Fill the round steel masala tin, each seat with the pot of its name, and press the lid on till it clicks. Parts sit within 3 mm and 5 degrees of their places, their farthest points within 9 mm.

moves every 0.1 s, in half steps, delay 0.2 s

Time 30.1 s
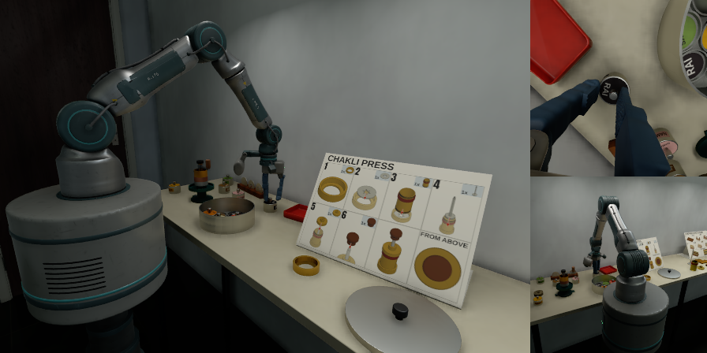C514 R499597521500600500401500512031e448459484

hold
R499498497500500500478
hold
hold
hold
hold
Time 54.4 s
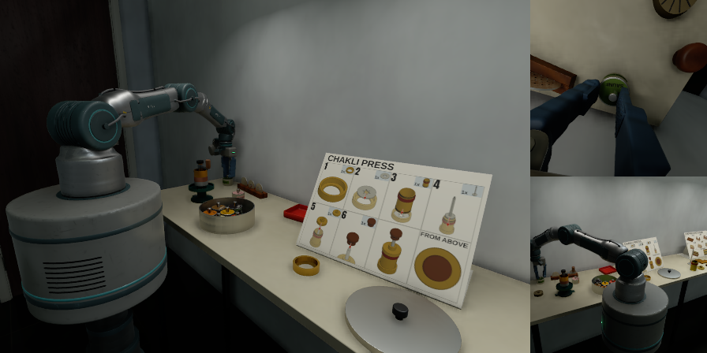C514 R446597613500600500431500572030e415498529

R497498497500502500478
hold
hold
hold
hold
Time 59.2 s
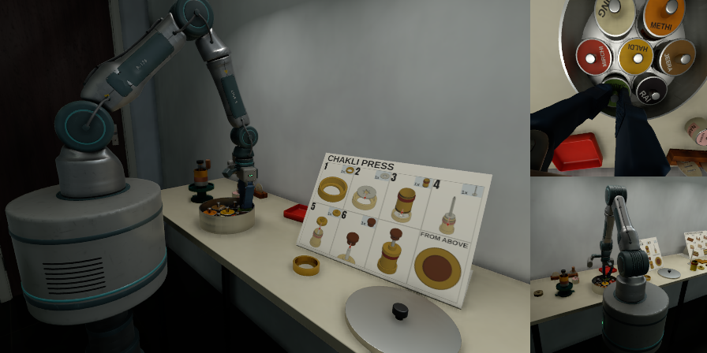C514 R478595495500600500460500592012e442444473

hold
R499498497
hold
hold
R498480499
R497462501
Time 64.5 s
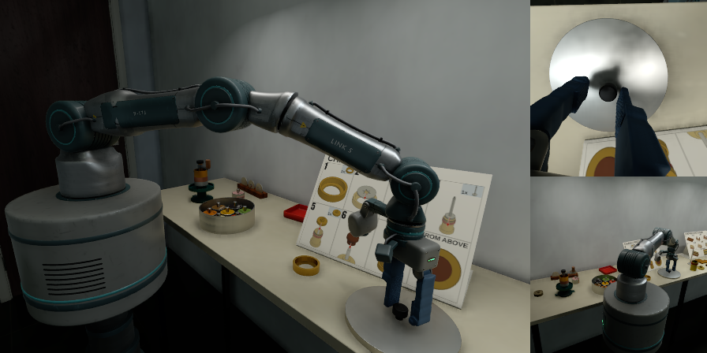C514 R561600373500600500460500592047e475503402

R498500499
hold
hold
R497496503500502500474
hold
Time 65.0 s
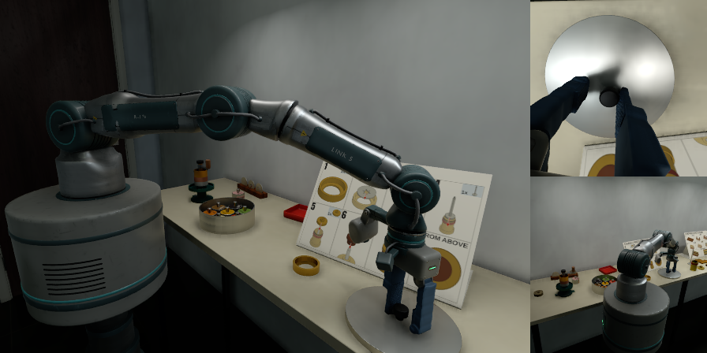C514 R561603372500600500460500592047e476507402

hold
hold
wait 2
R497496501500500500493
R497496501500500500504
hold
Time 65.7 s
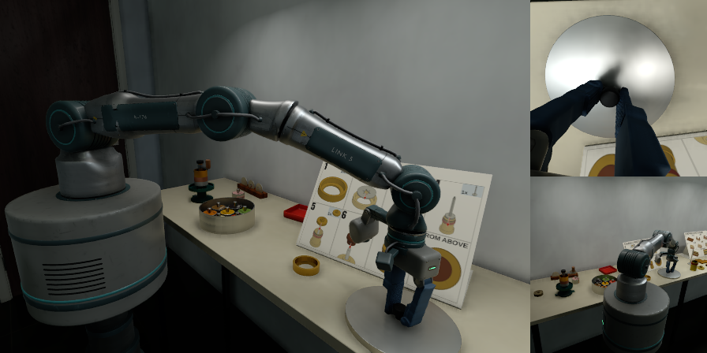C514 R561603372500600500461500592027e476507402

hold
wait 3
R495496502
R495494502
hold
hold
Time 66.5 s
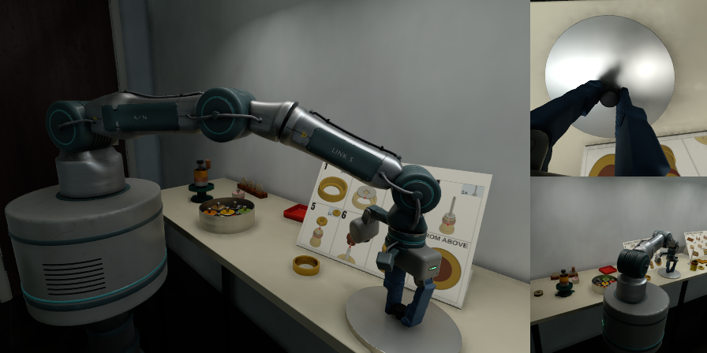C514 R561603372500600500461500592027e476507402

R496496500
hold
R495494502
R497484503
R497470503
R490446509
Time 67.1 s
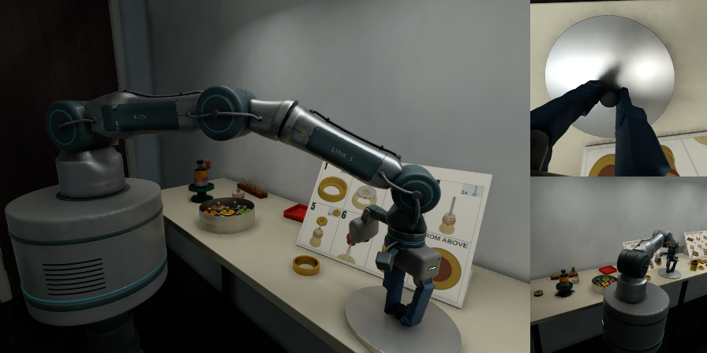C514 R561603372500600500461500592027e476507402

R483426515
R471414527
R456422542
R446442557
R435466568
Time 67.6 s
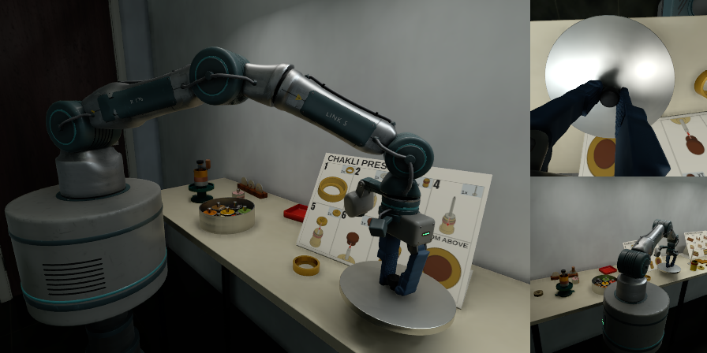C514 R557587376500600500461500592027e473490404

R429482577
R426486579
R425490581
R424490583
R426490584
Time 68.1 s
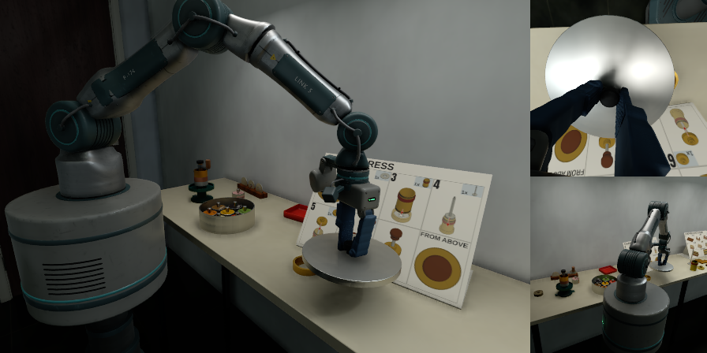C514 R539580396501600500461500592027e464462414

R427490582
R428492583
R428490585
R428490585
R428490585
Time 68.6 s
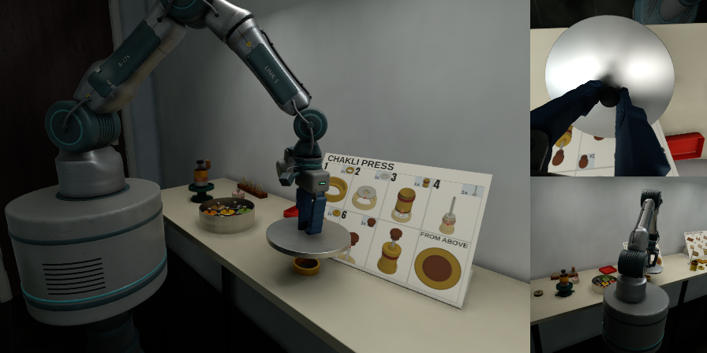C514 R520578418500600500461500592027e454447425

R430492585
R432494584
R432498584
R432500584
R431502586
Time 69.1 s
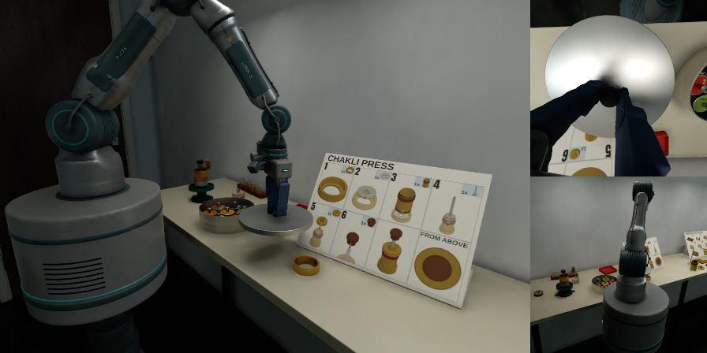C514 R501577441500600500461500592027e444437437

R431504586
R434506585
R434506585
R436506586
R436506586
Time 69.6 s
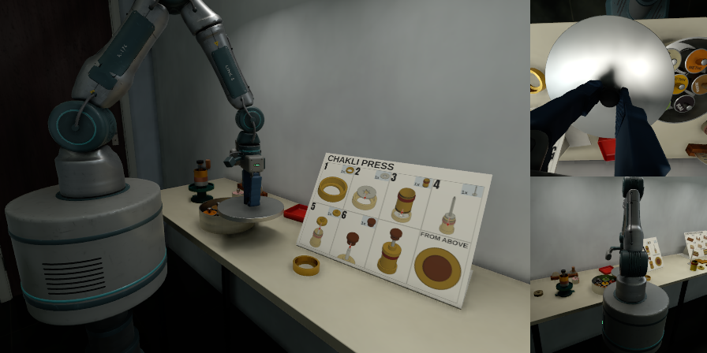C514 R483579465500600500461500592027e436433450

R437506584
R442506582500498500500
R452510569
R462512554
R475512535
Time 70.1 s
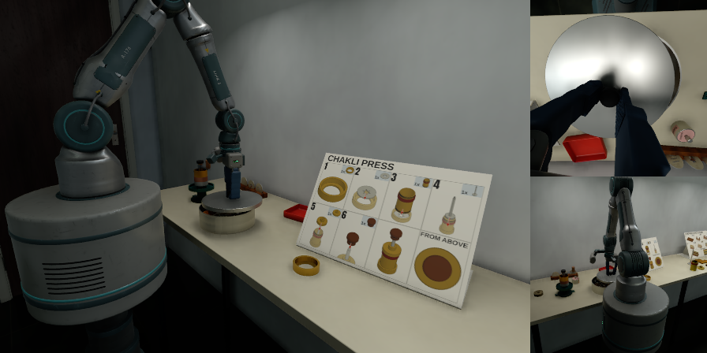C514 R466581488501600499460501592027e429432464

R485508520
R494502508
R497498501
hold
hold
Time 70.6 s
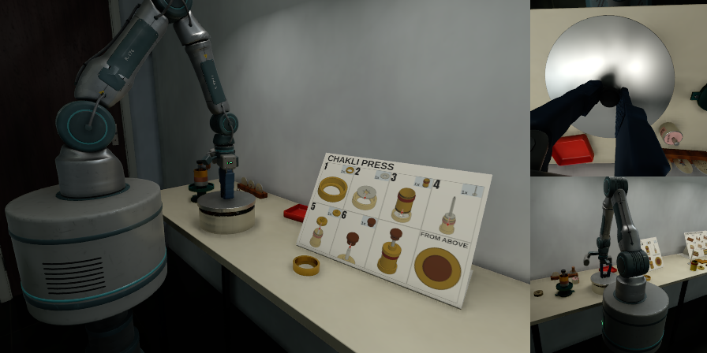C514 R461584495500600500460500592027e428434470

hold
hold
R502498496
R502498494
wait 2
R500504496
R500510494
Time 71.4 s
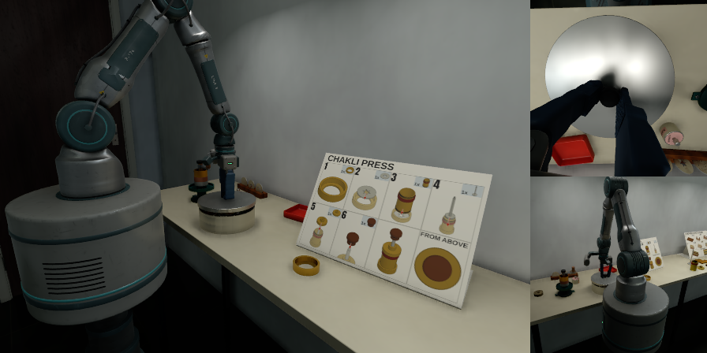C514 R461584494500600500460500592027e428434470

R500514494
R500514496
R499514497
R498514499
R498518499
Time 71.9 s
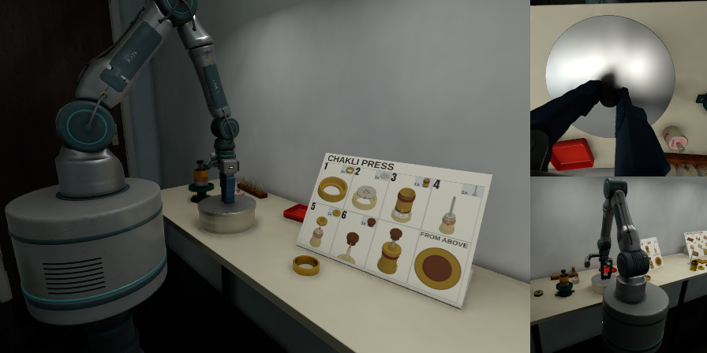C514 R462588494500600500460500592027e431436471

R499520497
R499526497
R499532497502500501500
R499536497
hold
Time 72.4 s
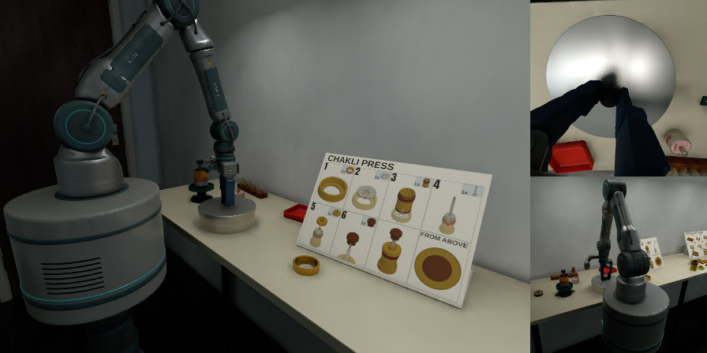C514 R462590494501600499460501592027e433438473

R499528497
R499518497
R499506497
R499496497
R499494497
hold
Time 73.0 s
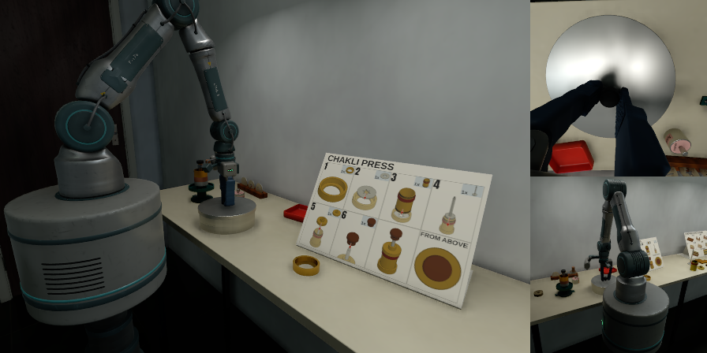C514 R462590494501600500460501592027e432438473

hold
R497494497500500500519
hold
hold
hold
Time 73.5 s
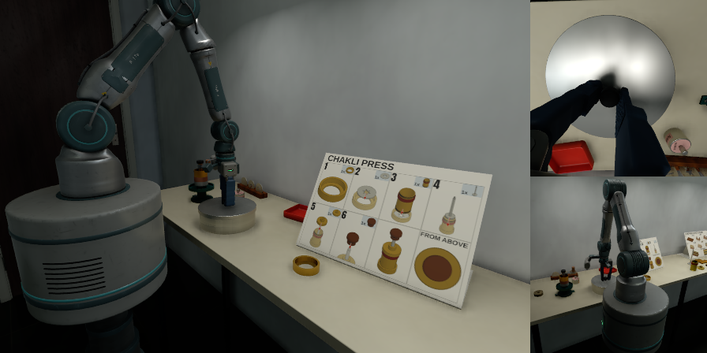C514 R462590494500600500460500592035e432437473

R498490499500500500524
R497474503
R496450505500500500530
R496424505
R497408501
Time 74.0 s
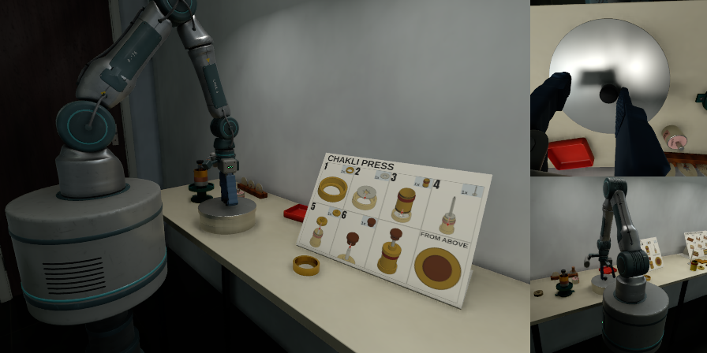C514 R461586494500600500460500592074e430436472

R498404499
R498420499
R498446499
R499470497
hold
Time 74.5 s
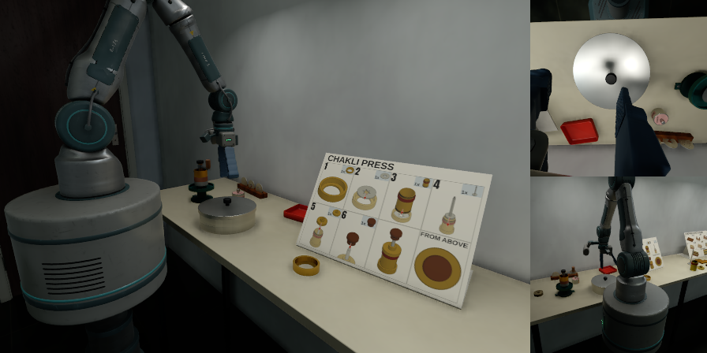C514 R461564495501600500460500592090e415424461

hold
hold
hold
hold
hold
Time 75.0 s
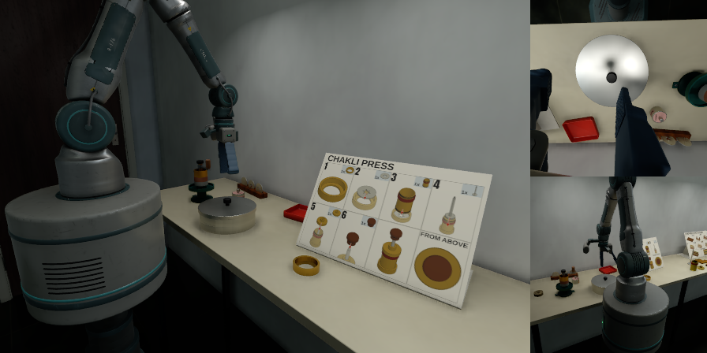C514 R461562495500600500460500592090e413423459

hold
hold
hold
hold
hold
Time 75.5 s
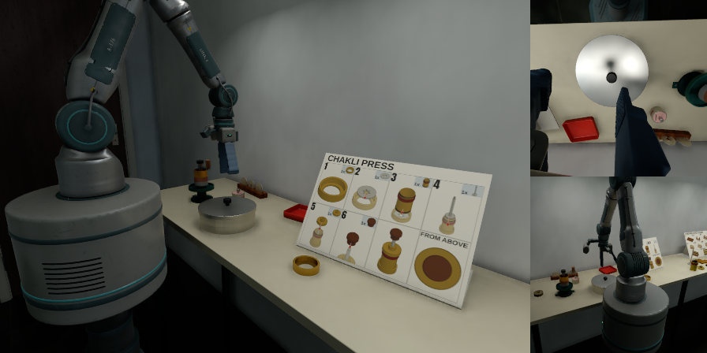C514 R461562495500600500460500592090e413423459

done
